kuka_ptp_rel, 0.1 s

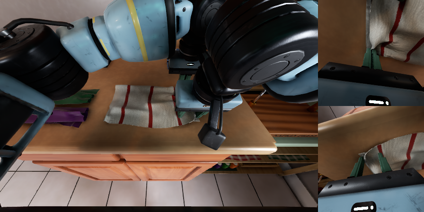R joints 141 31 -80 128 93 -97 98, 417 -86 919, 30 3 -95, -1 100 3, 42. L joints 137 -4 -83 68 93 -99 72, 540 -83 914, 9 1 -100, 2 100 1, 3. Torso joints 259. Base. Head 0 49. Camera 236 0 1157, 66 0 -75, 0 -100 0

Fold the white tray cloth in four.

R: PTP_REL {A1 -0.07, A2 -0.04, A3 -0.07, A4 -0.07, A5 -0.12, A6 0.04, A7 -0.04}
L: GRIP(5.7)
